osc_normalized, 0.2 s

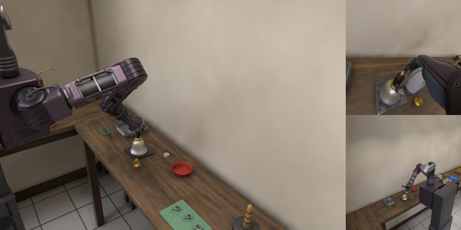R 490 -71 132, 25 22 -94, 67 -74 0, 22, tips 13 16 104, 13 63 105, 6 37 58, -8 34 52, -18 34 46. Base. Camera -146 -967 768, 62 64 -46, 72 -69 1

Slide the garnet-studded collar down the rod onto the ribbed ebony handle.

[-0.016, -0.062, 0.137, 0.000, 0.000, 0.000, 0.40, 0.000, 0.000, 0.000, 0.000, 0.000, 0.000, 0.000, 0.001, 0.009, 0.000, -0.001, 0.006, 0.000, 0.000, 0.000, 0.000, 0.000, 0.000]
